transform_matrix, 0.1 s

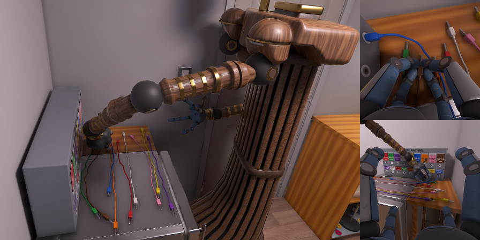R 318 -181 155, 88 45 17, 44 -59 -68, 195, tips 0 -110 179, 109 0 179, 0 109 179, -109 0 179. L 739 -48 25, -1 -72 -69, -71 -49 51, 17, tips 0 17 178, 15 0 178, 2 -19 179, -20 2 178. Base. Camera 485 1170 810, -11 -88 -45, -99 7 10
right matrix: 0.205 0.436 0.876 0.318 -0.669 -0.590 0.451 -0.181 0.714 -0.679 0.171 0.155; gripper: 0.195; thumb: 0.000 -0.110 0.179; index: 0.109 0.000 0.179; middle: 0.000 0.109 0.179; ring: -0.109 0.000 0.179
left matrix: 0.703 -0.711 -0.005 0.739 -0.497 -0.485 -0.720 -0.048 0.509 0.508 -0.694 0.025; gripper: 0.017; thumb: 0.000 0.017 0.178; index: 0.015 0.000 0.178; middle: 0.002 -0.019 0.179; ring: -0.020 0.002 0.178
base: 0.000 0.000 0.000

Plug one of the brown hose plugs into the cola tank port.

right matrix: 0.205 0.437 0.876 0.318 -0.670 -0.590 0.451 -0.181 0.713 -0.679 0.172 0.155
left matrix: 0.703 -0.711 -0.005 0.740 -0.497 -0.486 -0.719 -0.048 0.509 0.508 -0.695 0.026; gripper: 0.000; thumb: 0.000 0.012 0.175; index: 0.007 0.000 0.173; middle: 0.000 -0.008 0.173; ring: -0.009 0.000 0.173
